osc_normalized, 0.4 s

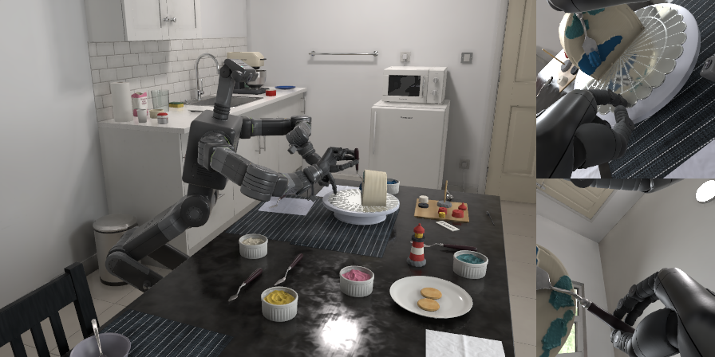R 578 -168 224, 96 -19 18, 9 88 46, 9, tips 15 34 124, 24 57 125, 6 58 124, -10 43 56, -22 42 51. L 465 -47 74, 1 0 -100, -93 38 -1, 0, tips 33 -78 95, 29 -110 122, 6 -40 64, -10 -38 59, -22 -38 54. Base. Camera 363 -1831 664, -6 95 -29, 100 5 -2

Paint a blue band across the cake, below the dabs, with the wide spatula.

[-0.015, -0.165, 0.000, 0.000, 0.000, 0.000, 1.00, 0.000, 0.000, 0.000, 0.000, 0.000, 0.000, 0.000, 0.000, 0.000, 0.000, 0.000, 0.000, 0.000, 0.000, 0.000, 0.000, 0.000, 0.000, 0.000, 0.000, 0.000, 1.00, 0.000, 0.000, 0.000, 0.000, 0.000, 0.000, 0.000, 0.000, 0.000, 0.000, 0.000, 0.000, 0.000, 0.000, 0.000, 0.000, 0.000, 0.000]
